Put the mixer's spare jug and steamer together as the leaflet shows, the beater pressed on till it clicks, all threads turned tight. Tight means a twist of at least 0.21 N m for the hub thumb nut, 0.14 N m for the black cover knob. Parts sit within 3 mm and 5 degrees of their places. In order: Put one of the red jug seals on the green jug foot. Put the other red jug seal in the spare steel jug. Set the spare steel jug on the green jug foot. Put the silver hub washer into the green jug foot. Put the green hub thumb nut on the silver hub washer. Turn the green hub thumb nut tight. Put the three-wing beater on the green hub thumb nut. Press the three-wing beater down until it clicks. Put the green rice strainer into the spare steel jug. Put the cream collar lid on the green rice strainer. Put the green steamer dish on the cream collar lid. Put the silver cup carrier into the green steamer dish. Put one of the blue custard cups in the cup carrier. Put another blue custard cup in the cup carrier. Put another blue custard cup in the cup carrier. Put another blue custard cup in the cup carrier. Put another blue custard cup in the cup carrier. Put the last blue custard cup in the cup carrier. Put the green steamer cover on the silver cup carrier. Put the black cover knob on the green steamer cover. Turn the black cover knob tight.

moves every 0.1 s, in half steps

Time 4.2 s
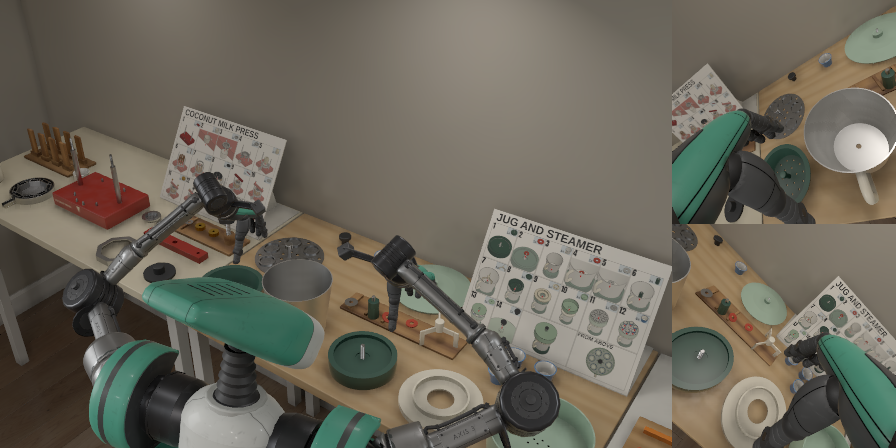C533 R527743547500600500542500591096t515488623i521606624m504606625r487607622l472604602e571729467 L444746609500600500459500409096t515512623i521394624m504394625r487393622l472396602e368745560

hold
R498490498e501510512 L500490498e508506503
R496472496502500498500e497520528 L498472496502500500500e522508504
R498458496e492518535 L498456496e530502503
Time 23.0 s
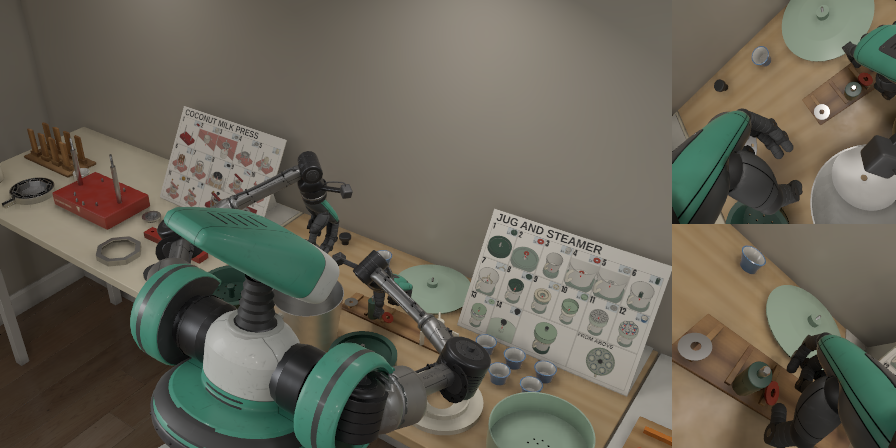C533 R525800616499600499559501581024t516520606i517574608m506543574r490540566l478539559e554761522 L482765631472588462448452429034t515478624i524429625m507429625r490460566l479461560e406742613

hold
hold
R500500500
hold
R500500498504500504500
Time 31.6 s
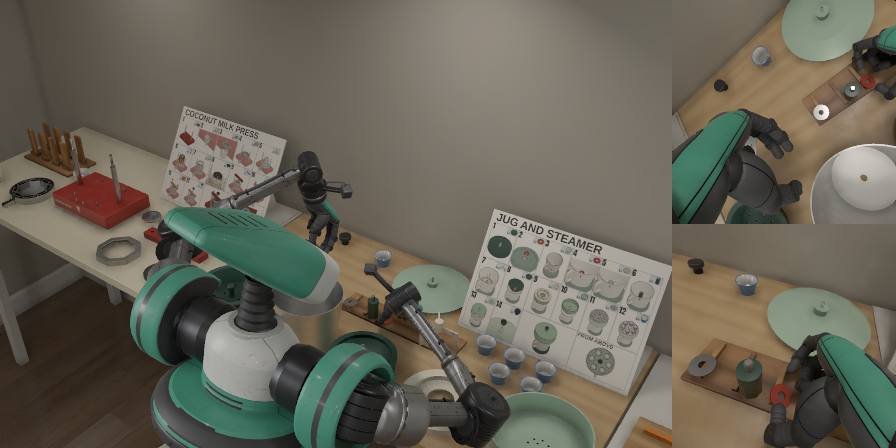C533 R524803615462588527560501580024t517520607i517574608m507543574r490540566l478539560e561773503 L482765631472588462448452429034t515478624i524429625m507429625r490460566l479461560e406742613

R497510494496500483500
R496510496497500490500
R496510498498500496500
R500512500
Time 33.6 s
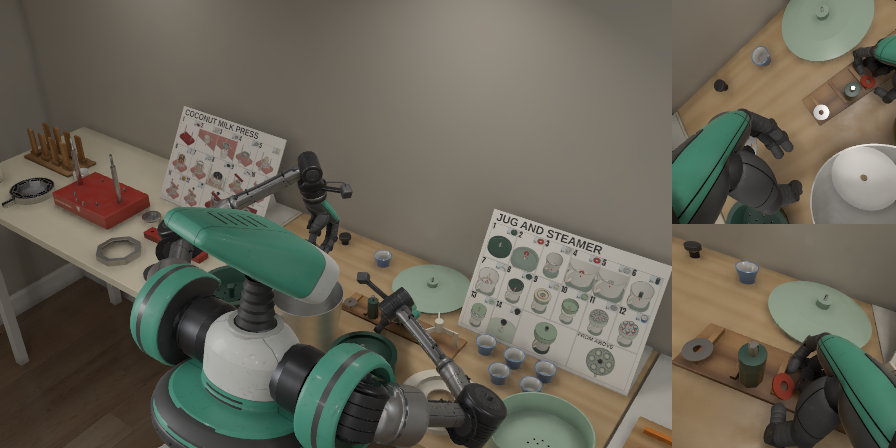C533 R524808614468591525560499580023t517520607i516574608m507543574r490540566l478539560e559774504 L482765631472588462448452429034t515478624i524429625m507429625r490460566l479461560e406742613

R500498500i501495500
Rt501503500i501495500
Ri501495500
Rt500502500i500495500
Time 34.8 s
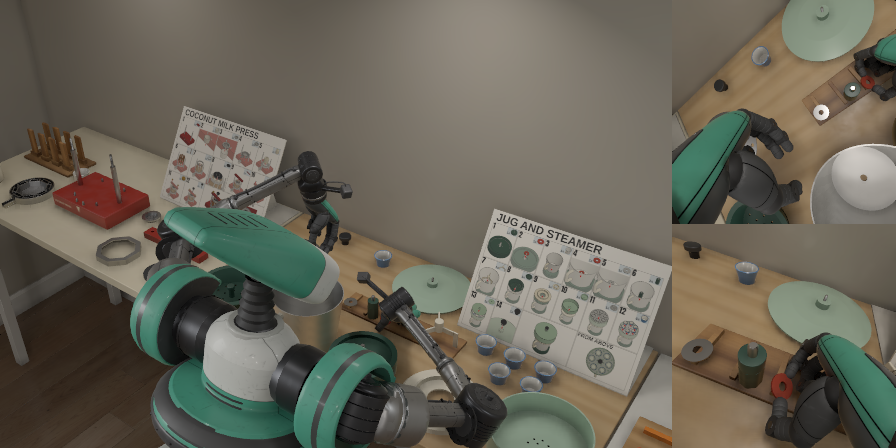C533 R524808614468591525560499580014t517526606i517566607m507543569r490540561l479539555e559774504 L482765631472588462448452429034t515478624i524429625m507429625r490460566l479461560e406742613

L510498483500504500500e504492500
L522496464500508500500e508484501
L534496441500516500500e520486502
L542498430500522500500e528488503
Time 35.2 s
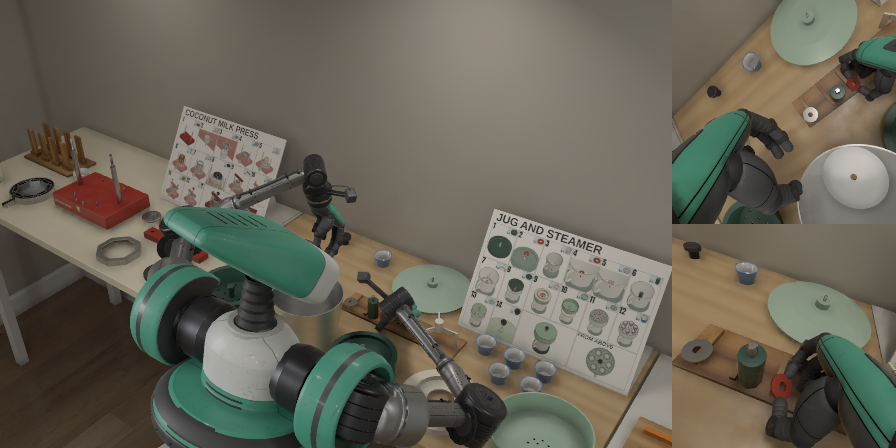C533 R524808614468591525560499580014t517526606i517565608m507543568r490541561l479540555e559774503 L486765625469588464444452432034t515478624i524429625m507429625r490460566l479461560e408740614

L537504439500518500500e524484501
L524508458498510500500e516488500
L512506477498504500500
hold
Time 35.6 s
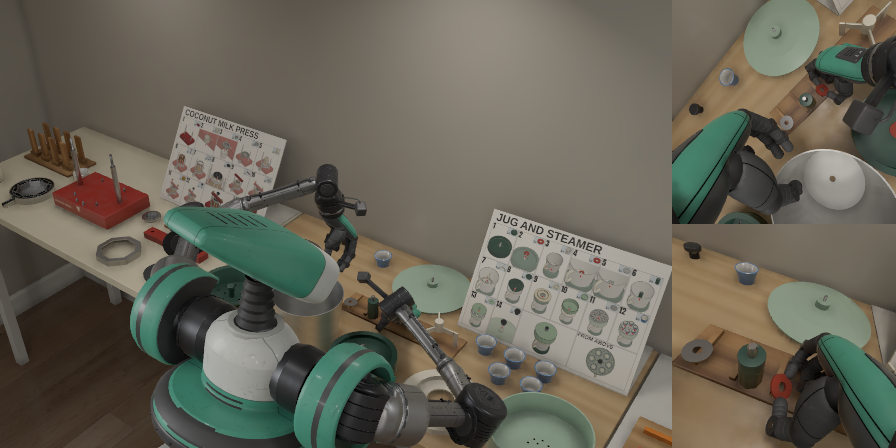C533 R524808614468591525560499580013t517526606i517565608m507543568r490541561l479540555e559774503 L491766615466588466438452438034t515478624i524429625m507429625r490460566l479461560e412738614

hold
Rt500501499i500497498r499501499
Rt500502499i501497498m500501499l500501499 L498502500
Rm500501498r500501498 L500516500
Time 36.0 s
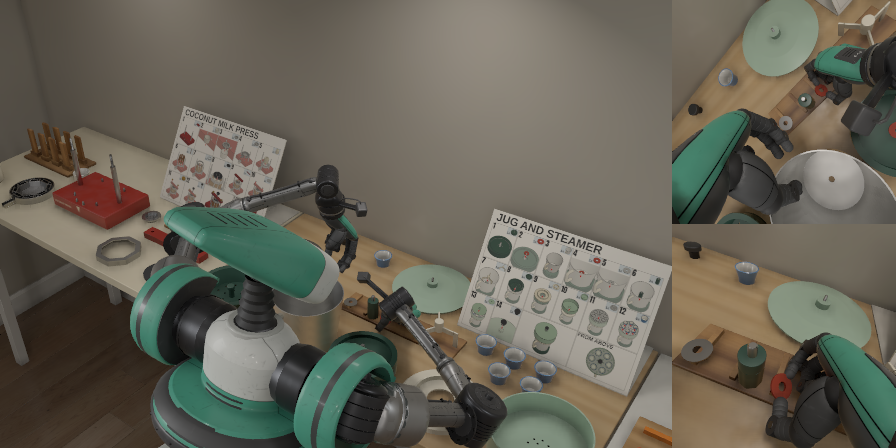C533 R524808614468591525560499580013t517526606i518565607m507544568r490542560l478540554e559774503 L492766615466588466438452438034t515478624i524429625m507429625r490460566l479461560e412738614

Rt500501500i500498500r500500499 L500534502
Rm500499500 L500548500
Rr500500501l501499501 L500554500
Rm500500501 L498558498
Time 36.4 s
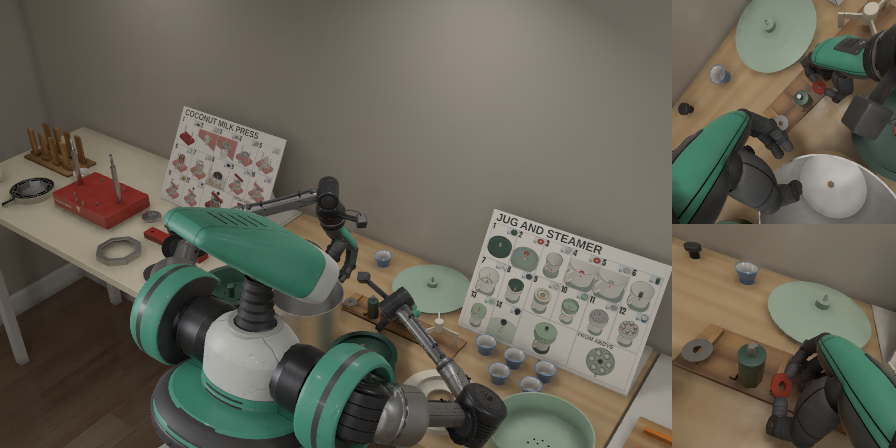C533 R524808614468591525560499580013t517527606i517565608m507544567r490542559l478541554e559774503 L492775615466588466438452438034t515478624i524429625m507429625r490460566l479461560e410741614

L498558498
Rt500502499i501496498m500501499r500500499l500501499 L498548498
Rm500500498r500500498l500501498 L498536500
Ri501495498m500500497r500501497 L498520500
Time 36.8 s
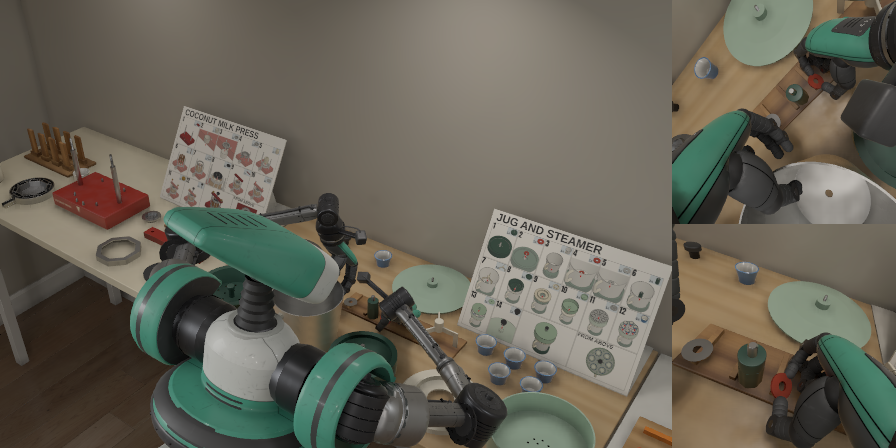C533 R524808614468591525560499580013t517527606i518565607m507544566r490542559l479541553e559774503 L491785615466588466438452438034t515478624i524429625m507429625r490460566l479461560e409746613

Rt500502499l500501498
Rm500501498r500501498 L500500500
Lt500497500i500501500m500502500
Lt500495500i500504500m500505500
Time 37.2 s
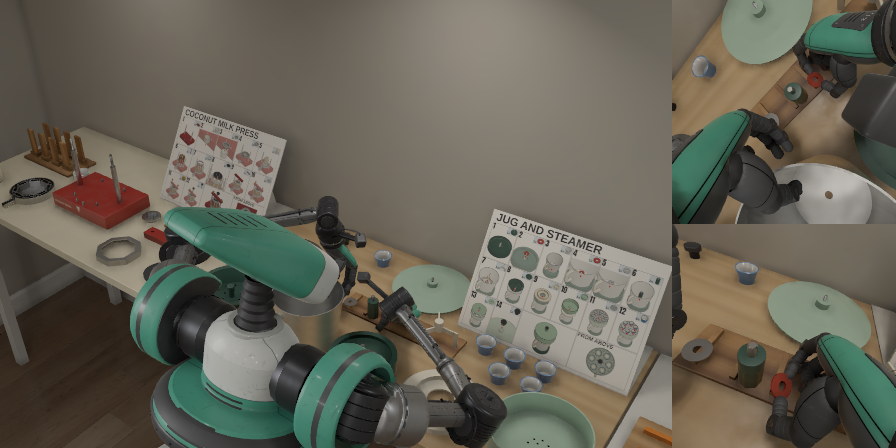C533 R524808614468591525560499580013t518527606i518565607m507545563r490543557l478542552e559774503 L491786615466588466438452438033t515477624i524429625m507429625r490460566l479461560e408746613

L500500500t500495500
Lt500496500i500504500m500505500
Lt500496500i500504500m500505500
Lt500496500i500504500m500505500
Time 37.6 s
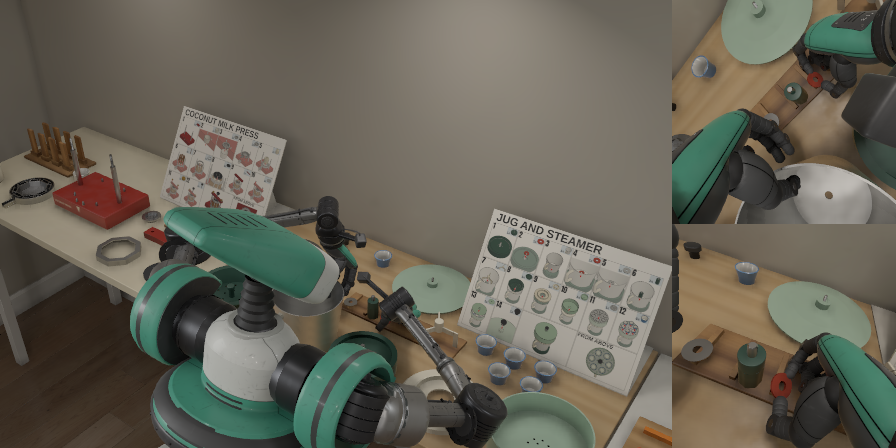C533 R524808614468591525560499580013t518527606i518565607m507545563r490543556l478542551e559774503 L491786615466588466438452438021t515471624i524434625m507436625r490460566l479461560e408746613

Lt500496500i500504500m500505500
Lt500496500i500504500m500505500
Lt500496500i500504500m500505500
Lt500496500i500505500m500505500
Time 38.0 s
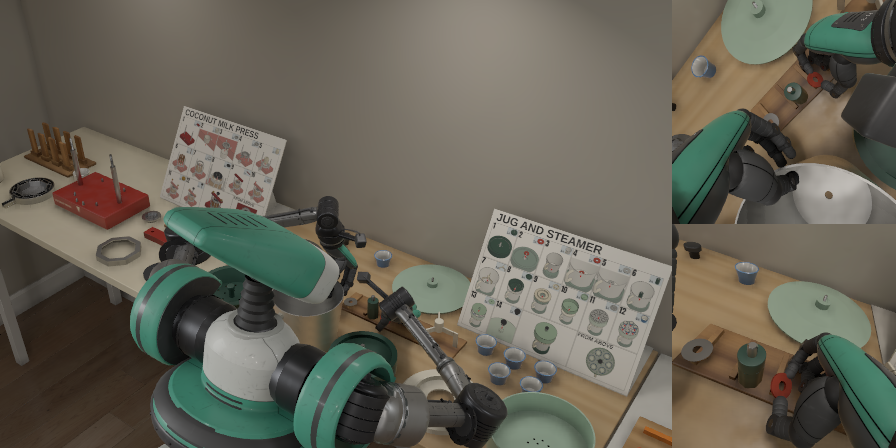C533 R524808614468591525560499580013t518527606i518565607m507545563r490543556l478542551e559774503 L491786615466588466438452438010t515466624i524439625m507443625r490460566l479461560e408746613

Lt500496500i500505500m500505500
Lt500501500i500505500m500505500
Lt500501500i500505500m499501500
Li500505500
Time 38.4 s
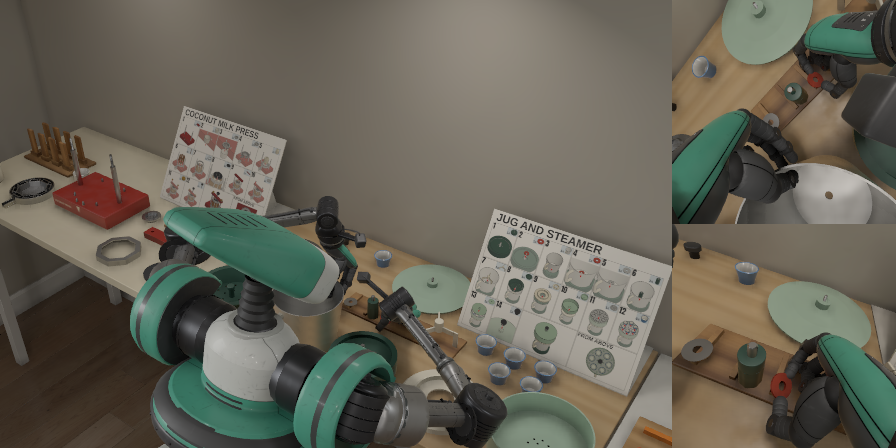C533 R524808614468591525560499580013t518527606i518565607m507545563r490543556l478542551e559774503 L491786615466588466438452438005t515466625i524445626m507446626r490460566l479461560e408746613

Lt501492498i499503499m499505498
Lt503475490i497509495m499513493r500500498l500500498
Lt505462480i496517491m498520488r500500497
Lt506459475i496518490m498523485r500500497l501500497
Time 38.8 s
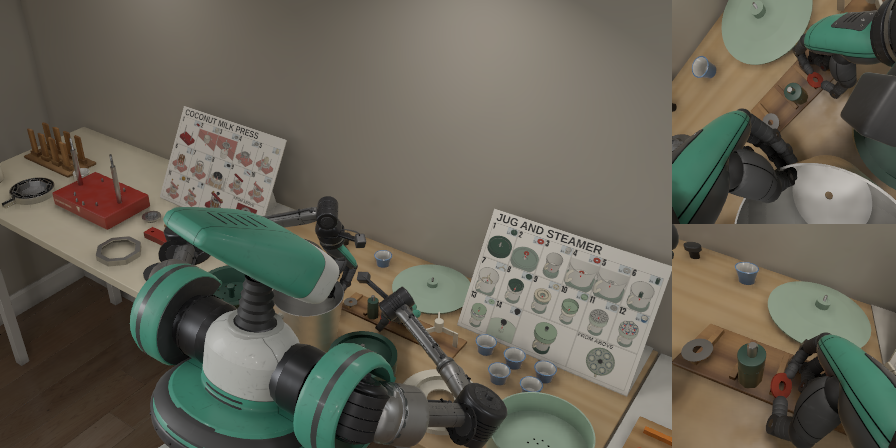C533 R524808614468591525560499580013t518527606i518565607m507545563r490543556l478542551e559774503 L491786615466588467437452438000t515462623i521449624m506447626r490460564l479461558e408746613

Rt500502498i500496499m500500499l500500499 Lt506460476m498524485r500500497
Li499518490r500500497l501500498
L500498500498500502500r500500497l500500498
Li497517491m498524484r500500497l500500498
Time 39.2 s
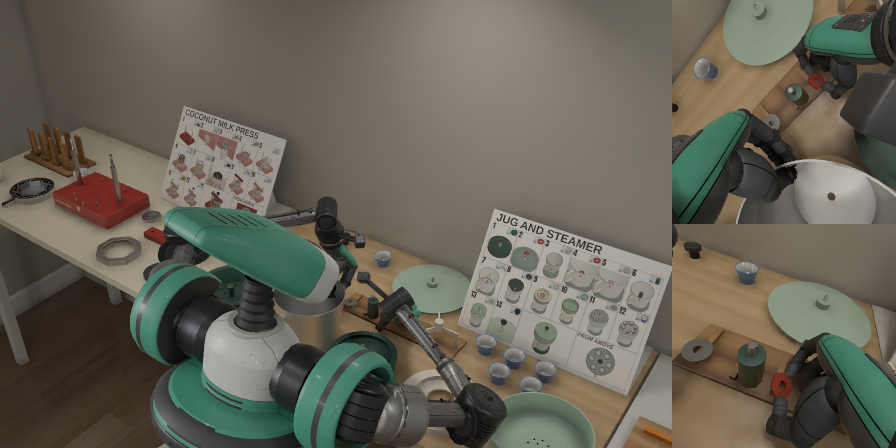C533 R524808614468591525560499580013t518527606i517565607m507545562r490543556l478542551e559774503 L491786615467589467437453438000t515461623i522450624m506447626r490460561l479460555e408746613

hold
Lt505461476r500499497l500499498
hold
hold
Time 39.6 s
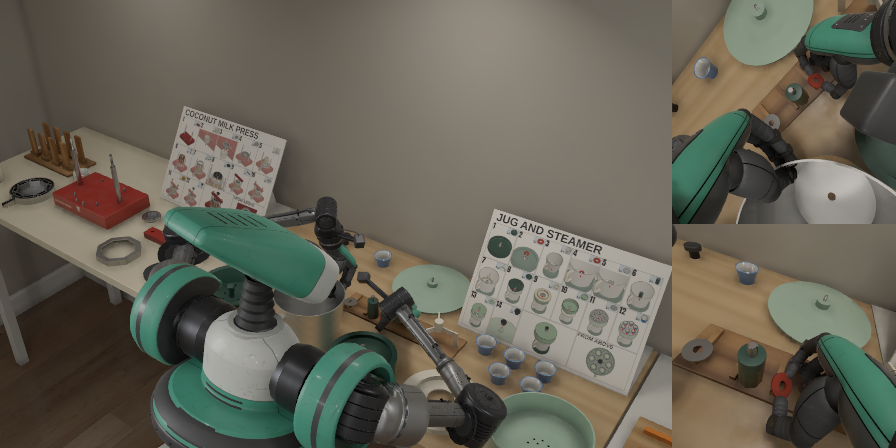C533 R524808614468591525560499580013t518527606i517565608m507545562r490543556l478542551e559774503 L491786615467589467437454438000t515461623i523450624m506447626r490459557l479460552e408746613

L500498498i496516491r500499499l500499499
hold
hold
R500492500 Li495515492r499499499l500499499
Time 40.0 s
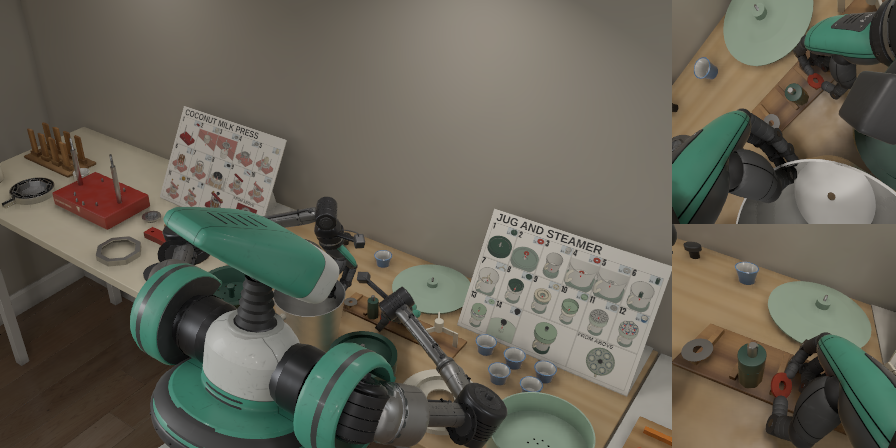C533 R524808614468591525560499580013t518527606i517565608m507545562r490543556l478542551e559774503 L491786615467589467437454438000t516461623i524450624m506447626r490458557l478459552e408746613

R502482500
R511476493i501497499
R520474482t499500500i500498500m500500502r499500501l501499501 L500494498
R533470471m500499503r500499502l501499502 L500484498
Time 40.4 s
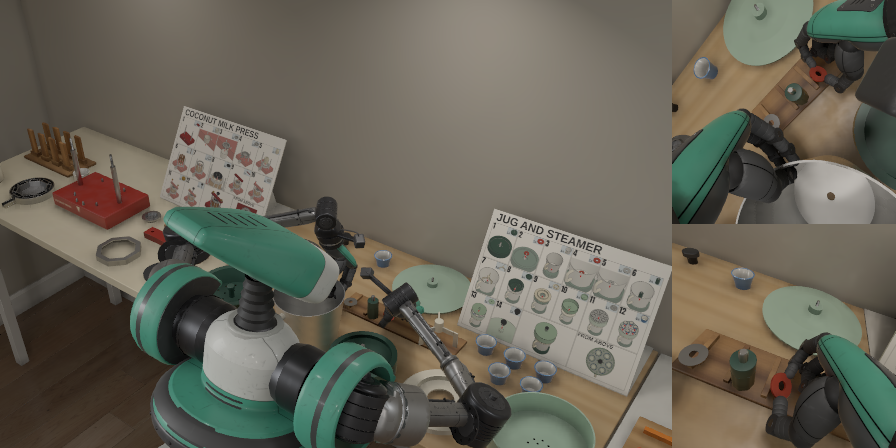C533 R527803612468591525560499580013t518527606i517565608m507545564r490543557l478541551e561772502 L491786615467588467437453438000t515461623i525450624m506447626r489458556l478458551e408746613

R544464462498502498500m500499504r500499503l501499503 L500470500
R549454453496504496500t500500499 L500454498e510476503
R548444447492506495500 L504440496
R547434439491508493500 L509440489495496506500
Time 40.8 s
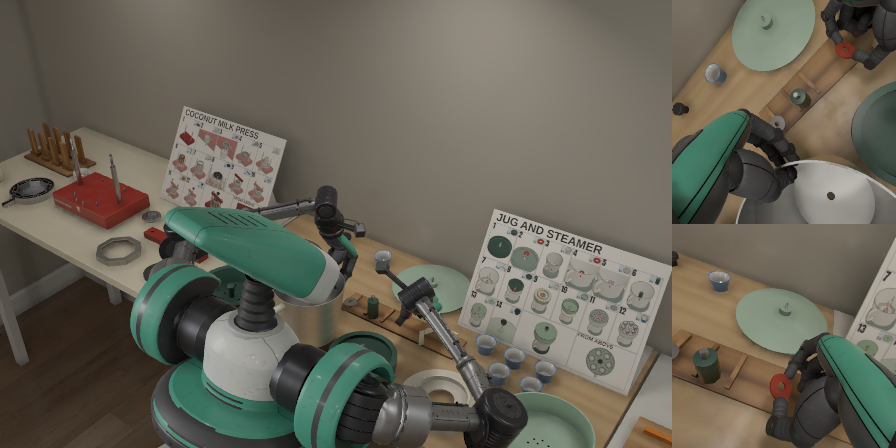C533 R537793603471593524563500578014t517526606i517565608m507544567r490542559l479541554e566768494 L492777615467589467437454438000t516461623i525450624m506447626r489458556l478458551e409743614

R547428433487510489500t500502499e528452465 L518448480495492506500t504461477m498525483r500499500
R550432427485512488500i500497499m500500499r500500499e526450461 L532458467496486504500
R554438425485512488500t500503499l500500499 L541458456498482504500
R557446421487512489500i501496498m500501498r500501498l500501498 L545464452498482504500
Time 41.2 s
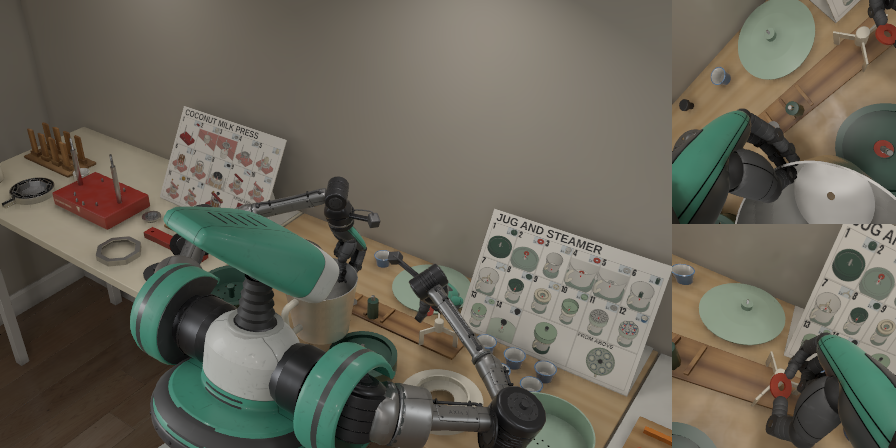C533 R548780588481597518569500572013t518527606i517565608m507544566r490542559l479541553e572759486 L499769608470588464444453432000t515461623i525450624m506447626r490457556l478458551e416739614

R561452418487510489500m500501498r500501498 L541470454498484504500e545476497
R563458416485510488500m500501498r500501498 L532482465496490504500e533474495
R563462416485512488500m500500498l500500499 L523492476496494504500e521480496
R561462416487512489500 L511496489e510490497
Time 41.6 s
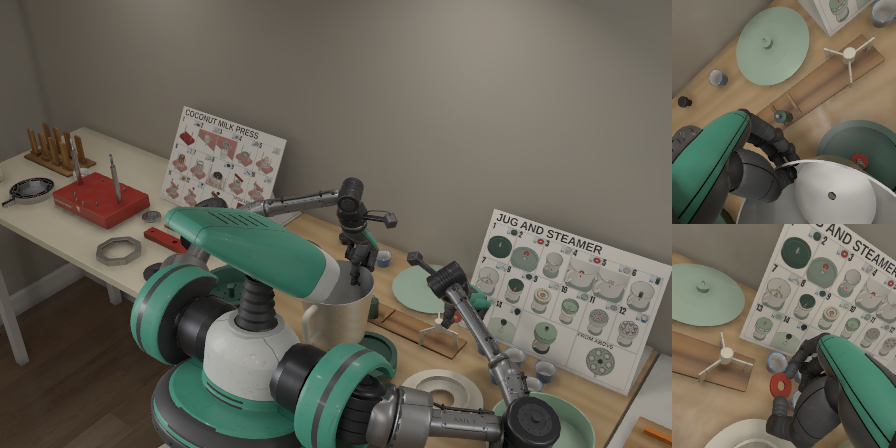C533 R562772570490599510575500566013t518527607i518565608m507545563r490543557l478541551e574752473 L505767601473588461449453428000t515461623i525450624m506447626r490457556l478458551e424734613

R561466416487512491500
R561464420487512491500
R556468427487510491500
R542476442489508491500
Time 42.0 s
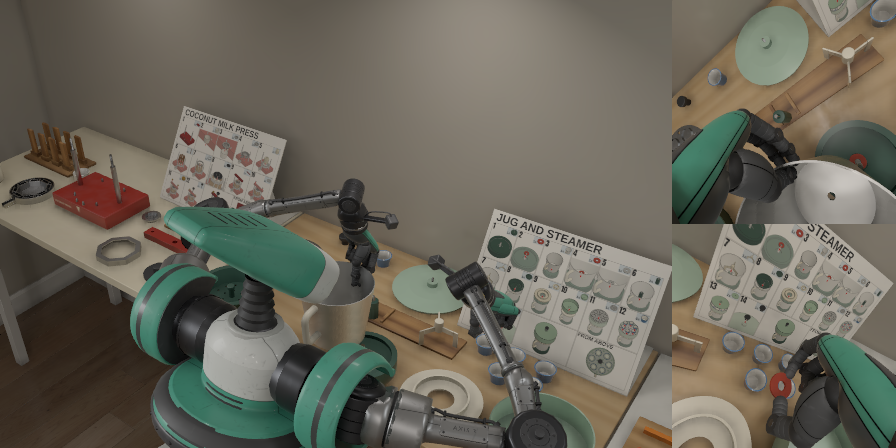C533 R574766554498600503580500560013t518528607i518565608m507545563r490543557l478541551e574746460 L505767601472588461449452428000t515461623i525450624m506447626r490457556l478458551e424734613

R528482461493506493500
R514490479t500500499i500498500m500500501l500500501
Rm500499503r500499502l501499502
Rm500499504r500499503 Lm497525482
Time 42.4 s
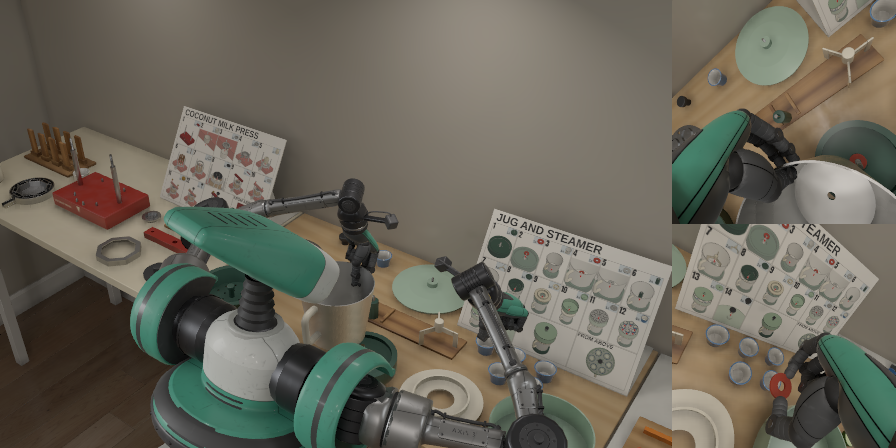C533 R577764551500600500581500559013t518527606i517565608m507544565r490542558l478541552e573744456 L505767601472588461449453428000t515461623i525450624m506447626r490457556l478458551e424734613

Rl501499502
L502496496
L517496490
L534498479
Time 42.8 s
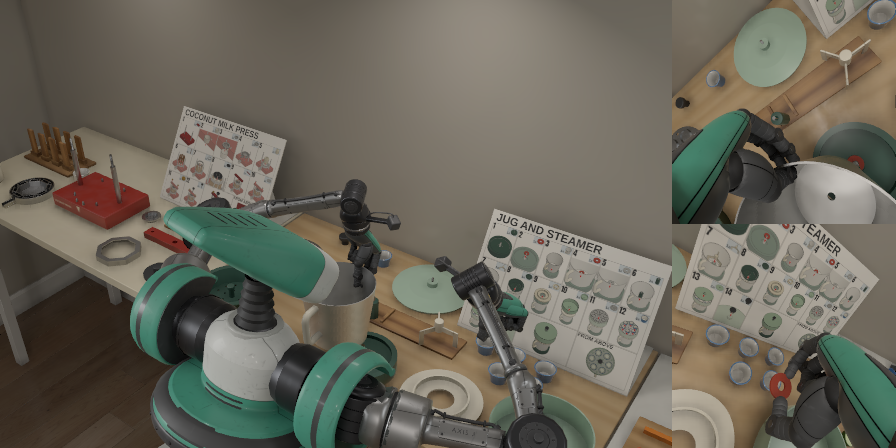C533 R577764551500600500581500559013t518527606i517565608m507544567r490542560l479540554e573744456 L508767600472588461449452428000t516461623i525450623m507447626r490457556l478458551e425734613

L553502471498502502500
L562504466
L553502471500502502500
L537498478
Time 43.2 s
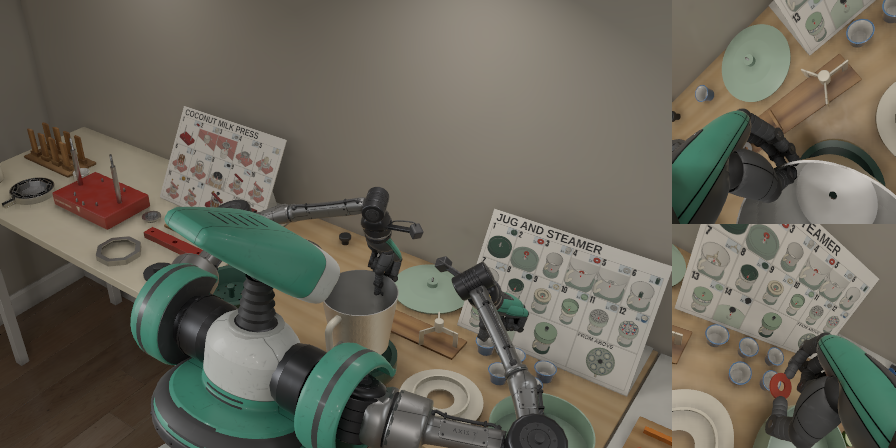C533 R577764551500600500581500559013t518527606i517565608m507544567r490542560l479540554e573744456 L519768594472589463448454428000t516461623i526450624m507447626r490457556l478458551e437734610

L517496490
hold
L498496500
hold
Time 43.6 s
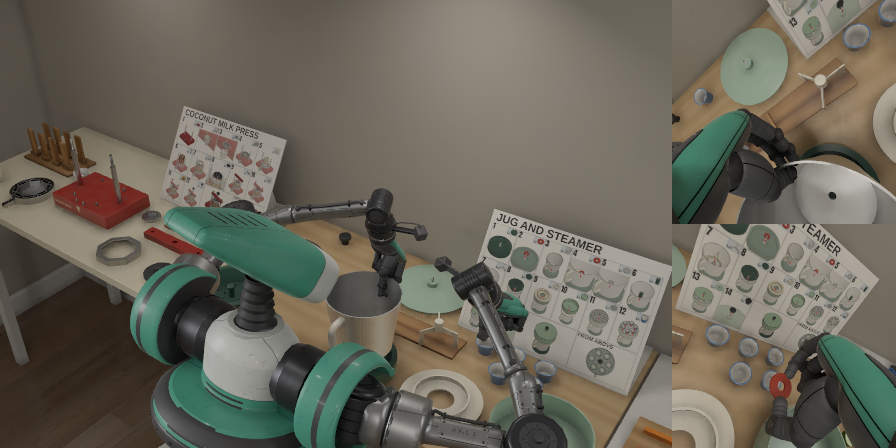C533 R577764551500600500581500559013t518527606i517565608m507544567r490542560l479540554e573744456 L520768593472589463448454428000t516461623i526450624m507447626r490457556l478458551e439734609

hold
hold
hold
L500500498500502504500m496526481
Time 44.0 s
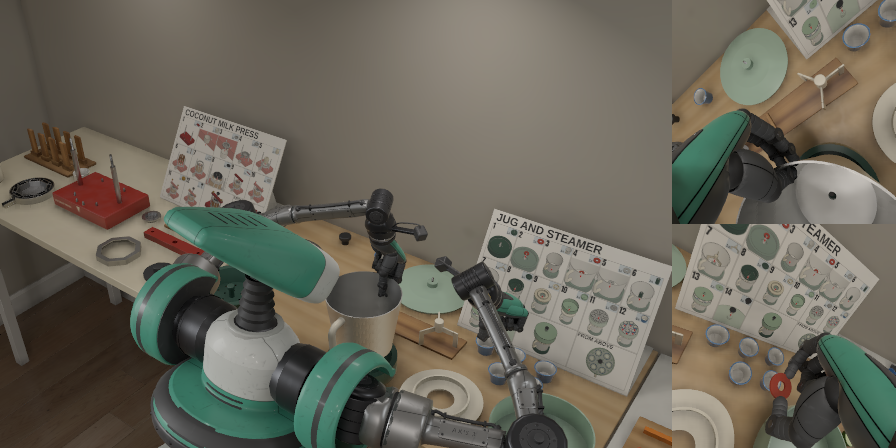C533 R577764551500600500581500559013t518527606i517565608m507544567r490542560l479540554e573744456 L520768593472589463448454428000t516461623i526450624m507447626r490457556l478458551e439734609

L500502498
L500504498
L498504500
L498506500
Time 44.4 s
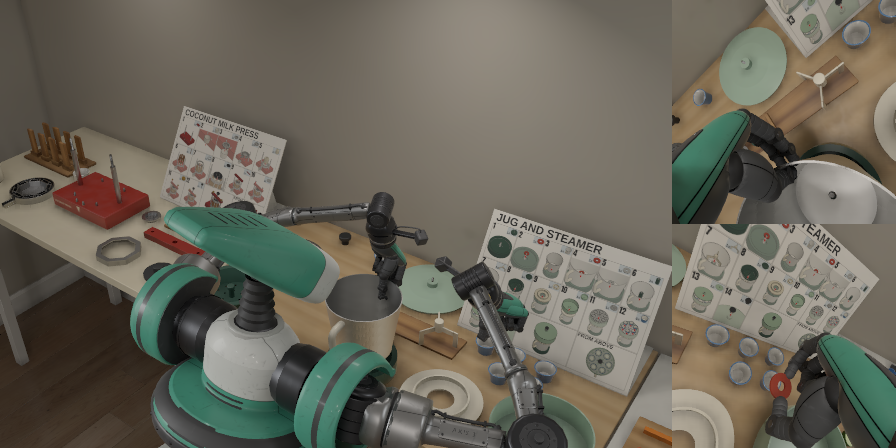C533 R577764551500600500581500559013t518527606i517565608m507544567r490542560l479540554e573744456 L520770593471589465448454428000t516461623i526450624m507447626r490457556l478458551e439734609

L498508500
L500508500
L500508500
L500508500
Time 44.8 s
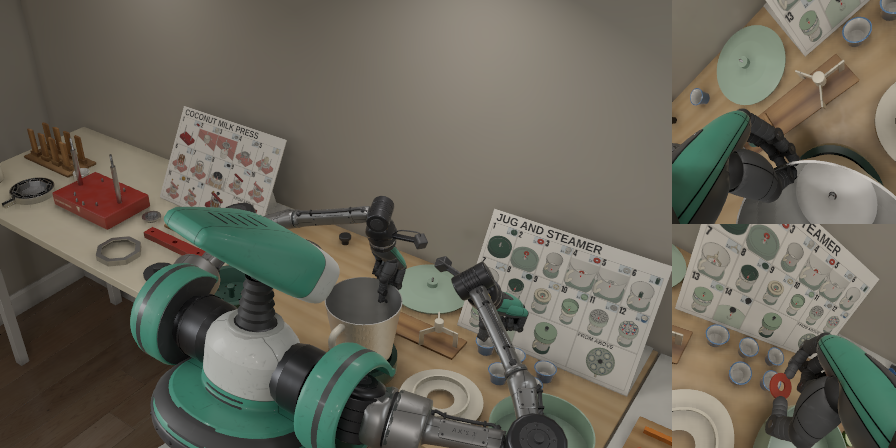C533 R577764551500600500581500559013t518527606i517565608m507544567r490542560l479540554e573744456 L520773593471589465447455428000t516461623i526450624m507447626r490457556l478458551e439735609

L498508500e496498502
L498506500
L500506500
L500506498
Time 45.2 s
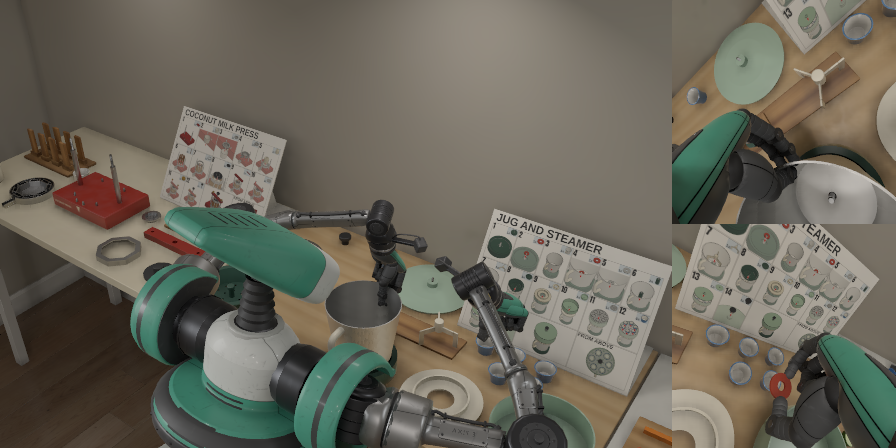C533 R577764551500600500581500559013t518527606i517565608m507544567r490542560l479540554e573744456 L520775593471589465447454428000t516461623i526450624m507447626r490457556l478458551e439736610

L500508498
Rt499500500i500497498m500500501r500499501l500500501 L498506500
L498508500
L498508500m496527480
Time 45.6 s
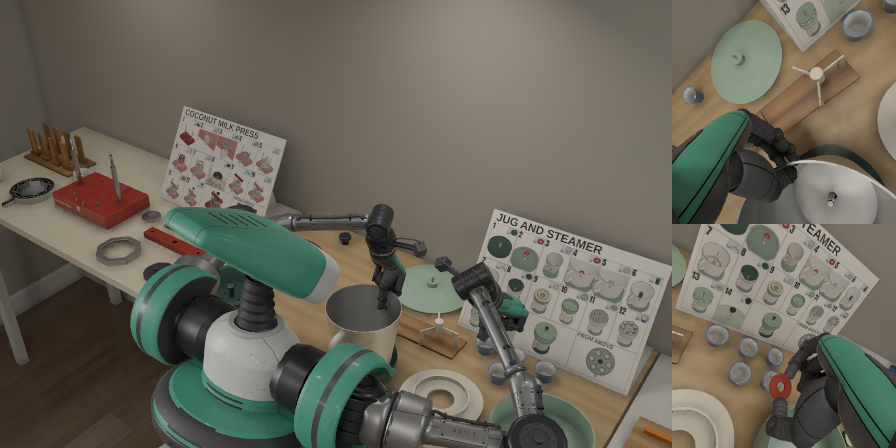C533 R577764551500600500581500559013t517526607i518565607m507544568r490541560l479540555e573744456 L520778593471589465447454428000t516461623i526450624m507447626r490457556l478458551e438737610

L500508500
L500506500
L500504500
hold
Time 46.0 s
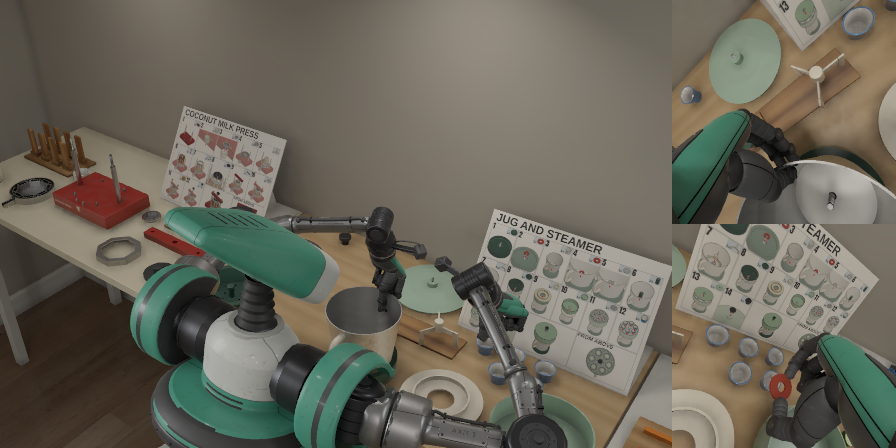C533 R577764551500600500581500559013t517526607i518565607m507544568r490541561l479540555e573744456 L520779593471589465447455428000t516461623i525450623m507447626r490457556l478458551e438738610

hold
hold
L500496500
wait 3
L500494500
hold
hold
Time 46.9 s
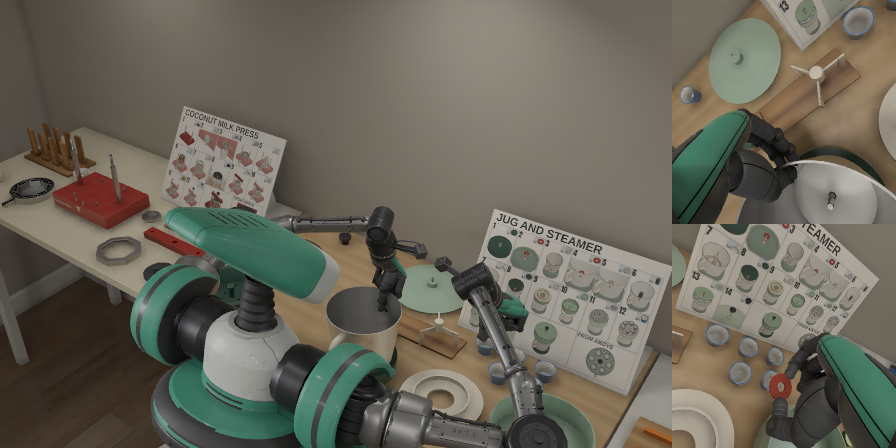C533 R577764551500600500581500559013t517526607i518565607m507544568r490541561l479540555e573744456 L521779594471589465448454428000t516461623i526450623m507447626r490457556l478458551e438738610

hold
Ri500499500 L498500498500500500500t502466482i494514493m497523484
Lt500485494i497505498m499511494
Lt500501500i501500500m500499500
